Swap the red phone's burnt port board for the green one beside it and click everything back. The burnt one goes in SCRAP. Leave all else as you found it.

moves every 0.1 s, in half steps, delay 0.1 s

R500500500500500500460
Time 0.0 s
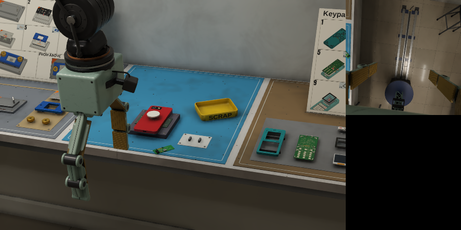C529 R458666491500600500467500406176e394483511

R502500513500500500460
R504500532500500500460
R511500564500500500460
R516500595500500500460
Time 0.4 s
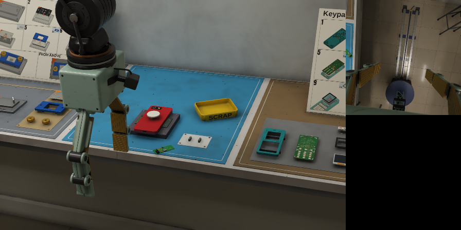C529 R458666496500600500467500406150e395483513

R520502617500500500460
R520502624500500500460
R520504624503500500460
R521504626504500499460
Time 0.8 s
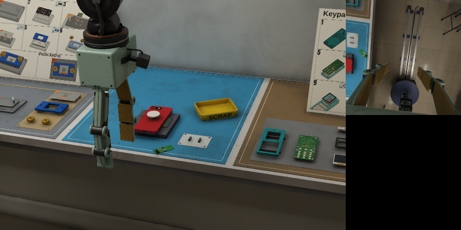C529 R463666521500600498467498406099e398483528

R520506624504500499460
R520506627504500499470
R521508626
R522510623
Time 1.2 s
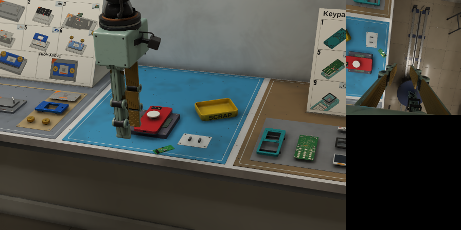C529 R468667549500600498467498406048e401485544

R520514624
R521516626
R519518623
R521524619
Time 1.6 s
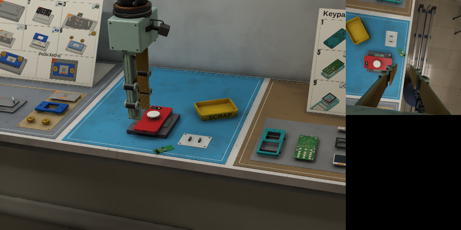C529 R473670575500600498467498406048e405489560

R518524598
R511522569
R506512538
hold
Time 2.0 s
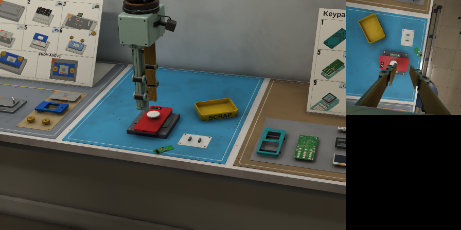C529 R476675594499600498467498406048e408496573

hold
R502500499
hold
hold
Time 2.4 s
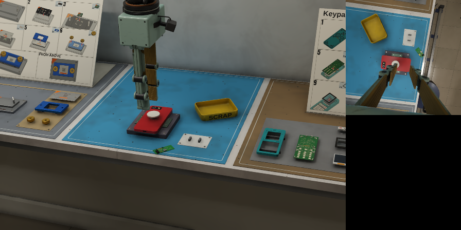C529 R476675595500600500467500406048e409496573

R506506521
R513518540
R513548545500498500500
R509572533
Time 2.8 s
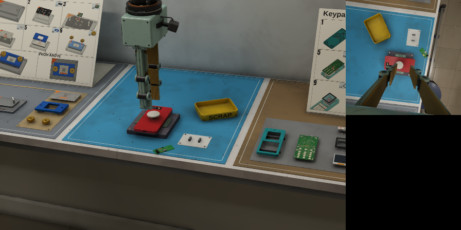C529 R478678600500600500467500406048e410498576

R506570518
R502548506
R500520500
R500508500
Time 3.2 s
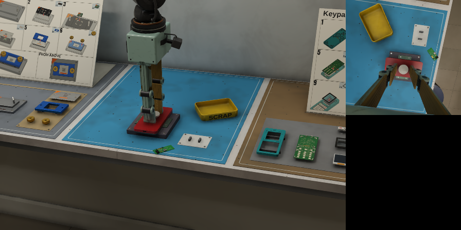C529 R479690604500600500467500405048e418507581

R500506500
R500506500500500500490
R500506500500500500490
R500506500500500500490
hold
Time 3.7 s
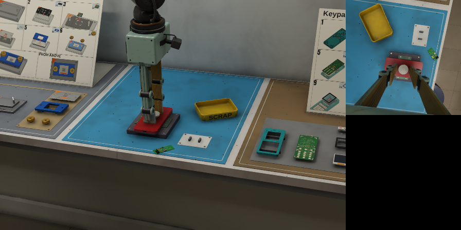C529 R479690604500600500467500405045e418507581

R500506500500500500460
hold
hold
hold
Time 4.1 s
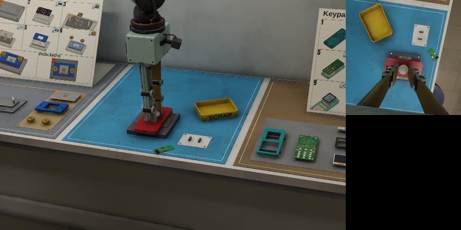C529 R479690604500600500467500405033e418507581

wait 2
R500496500
R500486500
R500474500
R498466501
R493472510
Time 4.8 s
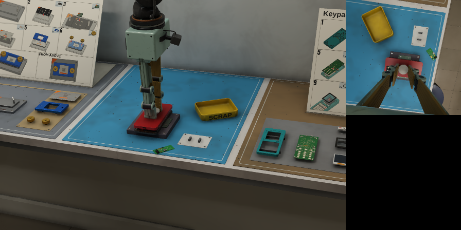C529 R479687604500600500467500405033e416505581

R486476525
R474484552
R460498577
R452502590
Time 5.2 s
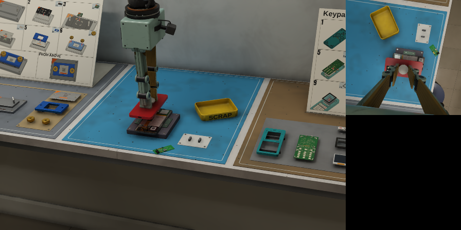C529 R475683612500600500467500406033e412502584

R451500591
R450504590
R453512585
R465532566
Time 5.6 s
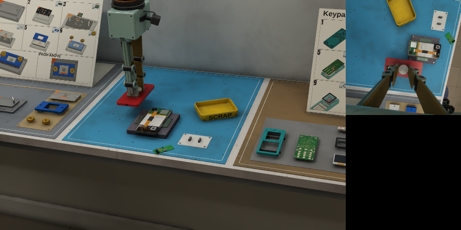C529 R464683632501600499467499405033e405502597

R477550542
R490552520
R496538505
R502522499
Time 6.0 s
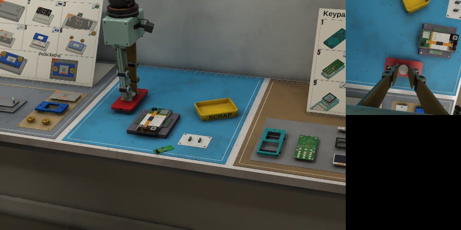C529 R460693640500600499467499405033e406508606

R502510499502500499510
hold
R500500500500500500500
hold
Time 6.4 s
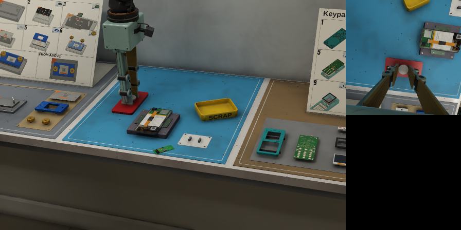C529 R460695640500600500467500405039e408510606

hold
hold
R500484500
R500470497500500500488
R506460481
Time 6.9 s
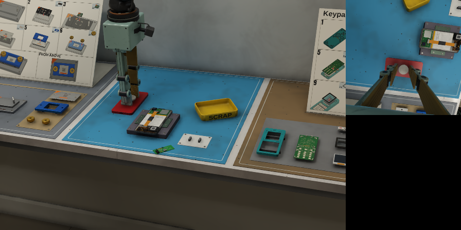C529 R460694640500600500467500405044e407509606

R515464464
R527478435
R537494413
R542500402
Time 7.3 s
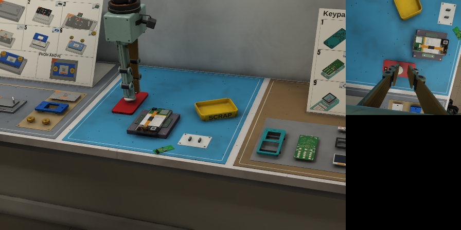C529 R463686632500600500468500405032e406504599

R542500402
R542500399
R542502399
R539500401
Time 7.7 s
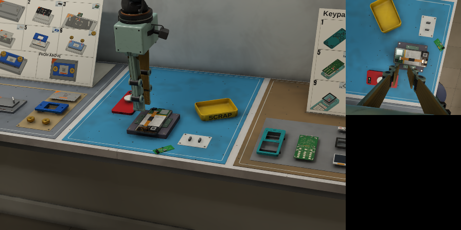C529 R472686610500600501468501405032e412503584

R536502408
R527508433
R517514460
R508510484
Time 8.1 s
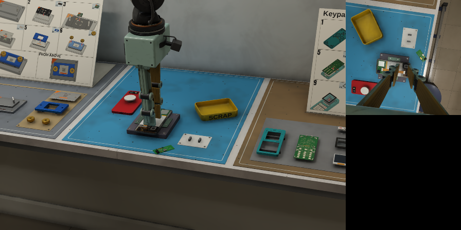C529 R479687591499600502467501405032e417504572

hold
hold
hold
hold
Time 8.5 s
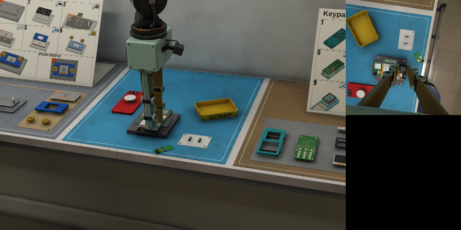C529 R480688589500600500467500405032e418505571

R500508500
R500516500
R500518500
R500516500
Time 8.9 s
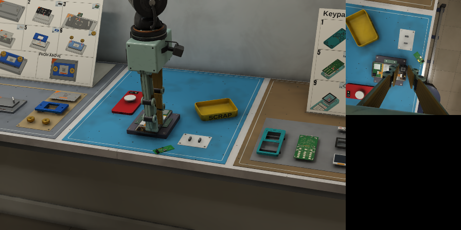C529 R480690589500600500467500405032e419506572

R500510500
R500508500
R500508500500500500468
hold
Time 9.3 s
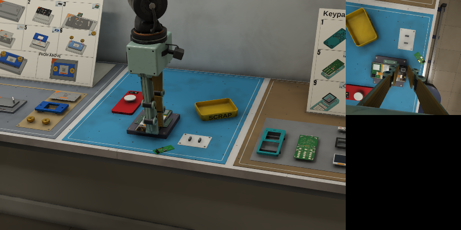C529 R480691589500600500467500405031e420507572

hold
hold
hold
hold
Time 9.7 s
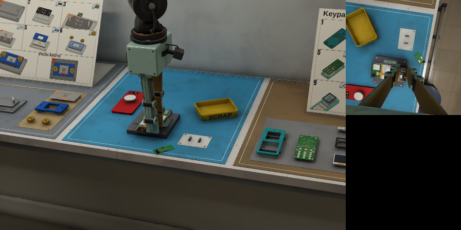C529 R480691589500600501468501405023e420507572

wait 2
R500496500
R500486500
R502478509498506501500
R505478524500514500500
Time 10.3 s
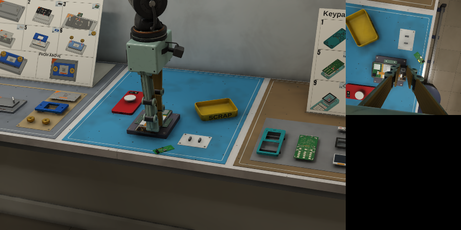C529 R480689589500600500467500406023e419506572

R515484556500528500500
R520492587500538500500
R524502607498544501500
R525502611500548500500
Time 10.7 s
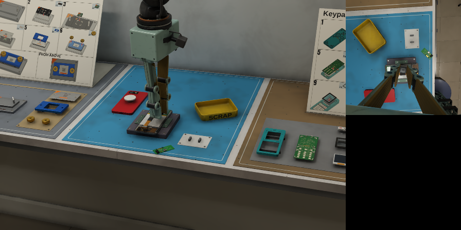C529 R484687603499600499446499416023e418506578

R526500613503550498500
R524504609505550496500
R522518593503546498500
R518534571503538498500
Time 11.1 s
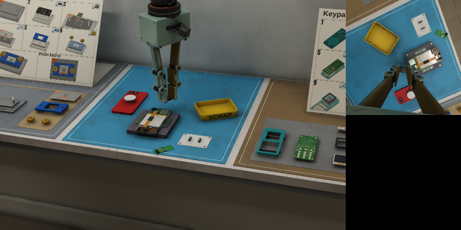C529 R490687627499600498419498442023e419514593

R510542540505526496500
R504540515505514496500
R501524502
R500512497502502499510
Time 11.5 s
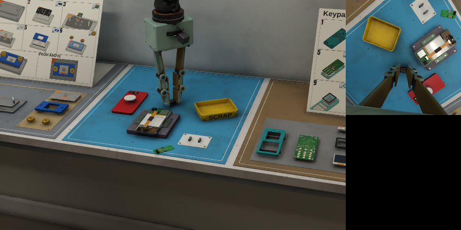C529 R492695635500600499410500456023e422522600

R499502496500500500506
hold
R500500500
hold
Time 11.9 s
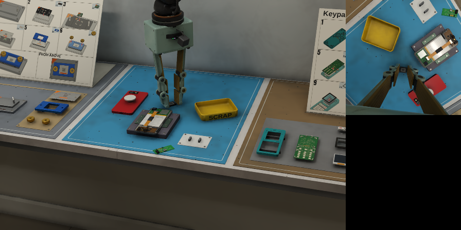C529 R492696634500600500410500456030e423522600

hold
hold
R499482498500508500490
R496464491500516500500
R486454468500528500500
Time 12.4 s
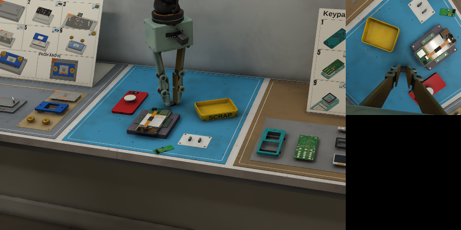C529 R492694634500600500408500460020e422521599

R477460445500540500500
R466476423501550502500
R459490411501554502500
R457500405500554503500
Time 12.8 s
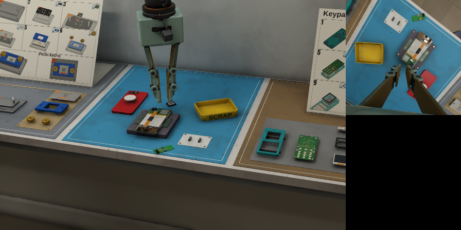C529 R485687621501600501400501491020e417511592

R457500412498550501500
R471506437497544502500
R481514462497536502500
R494512485497520502500
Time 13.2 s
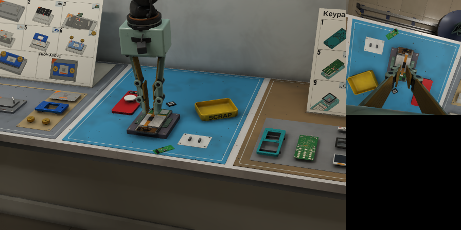C529 R477687605501600501404501527020e415505582

hold
hold
R500500500498500501500
R500502500
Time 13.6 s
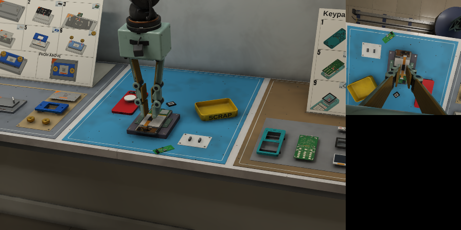C529 R477688604500600500405500532020e416505581

R502508499
R502516499
R500518500
R500514500
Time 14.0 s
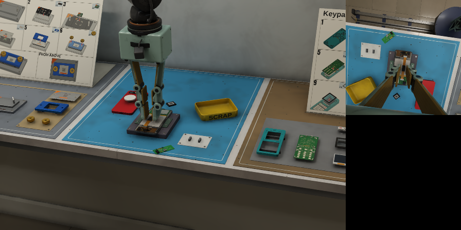C529 R477691603500600500405500532020e417506581

R500508500
R500506500500500500490
R500506500500500500490
R500506500500500500490
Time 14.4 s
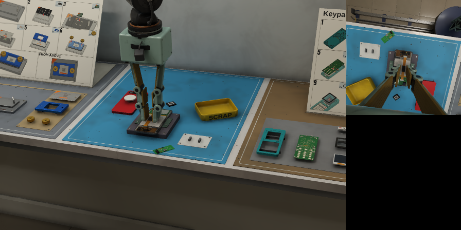C529 R477692603500600500405500532020e418507582

R500506500500500500484
hold
hold
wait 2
R500494500
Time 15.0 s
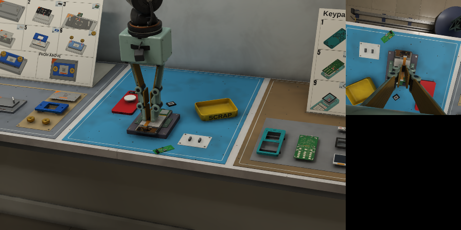C529 R477692604500600500405500532010e418507582

R497484500
R478476501
R455482503
R424490504
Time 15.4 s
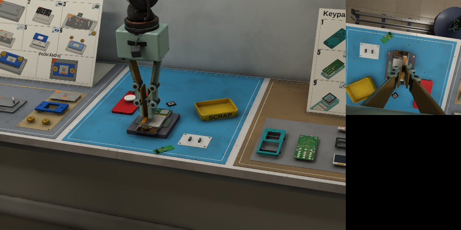C529 R474689604500600500405500533010e416505581

R402498506
R405514506
R424530504
R458540501
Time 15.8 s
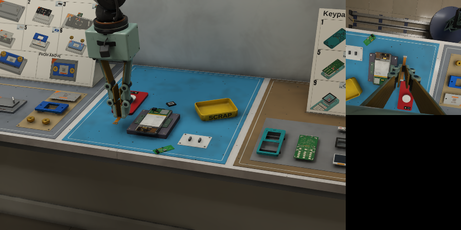C529 R454690605502600500405502532010e407498584

R484540499
R500526500
R503510500501500502510
R500500500500500500507
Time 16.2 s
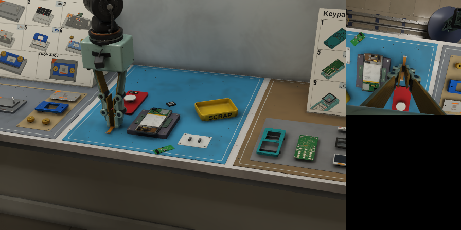C529 R451696605500600500405500532010e411502587

hold
hold
hold
hold
R503480498500500500517
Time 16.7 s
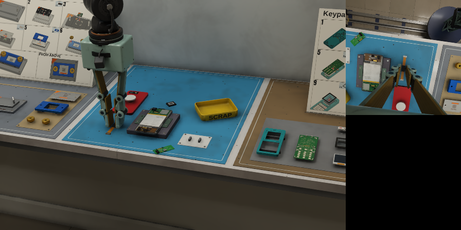C529 R451696605500600500405500532018e411503587

R510458490
R531450472
R557460453
R575478437
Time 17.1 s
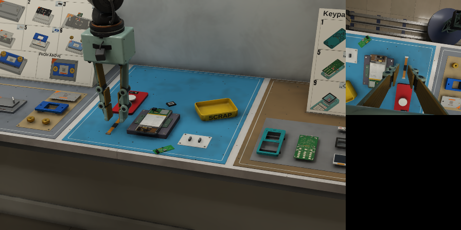C529 R454689603500600500405500532035e408498583

R579494432
R562510446
R539516469
R518512487
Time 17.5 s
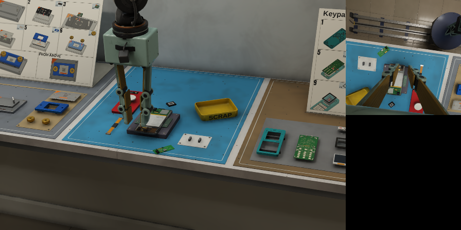C529 R469687589499600501405498532035e414500572

hold
hold
hold
R500508500
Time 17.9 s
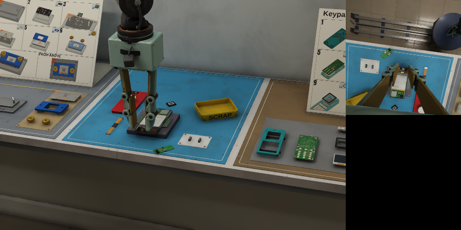C529 R471689588499600500405499532035e415502571

R500516500
R500518500
R500514500
R500508500
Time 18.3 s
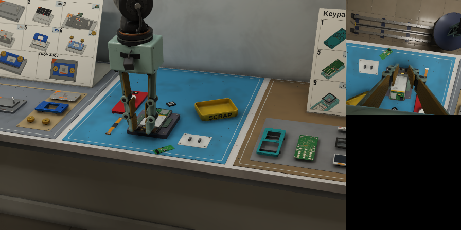C529 R471691588500600500405500532035e417503572

hold
hold
hold
R500504500500500500465
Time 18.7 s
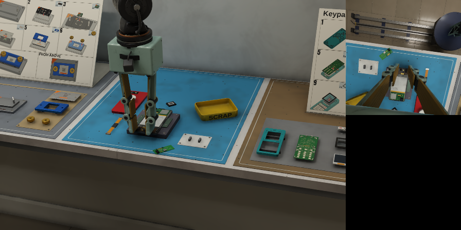C529 R471692588500600500405500532034e417503572

hold
hold
hold
hold
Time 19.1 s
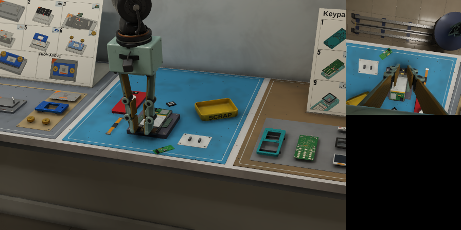C529 R471692588501600500405501532027e417503572

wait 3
R501494502
R505482504500498500500
R522476513500494500500
R545480527500490500500
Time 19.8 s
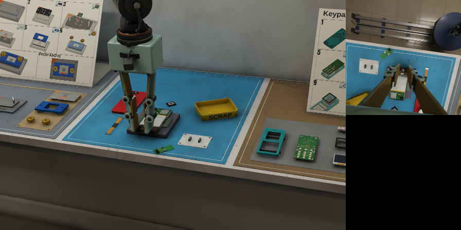C529 R472690588500600500405500532026e416502572

R571492545498486501500
R589498556500484500500
R597500560502484499500
R599500559502482496500
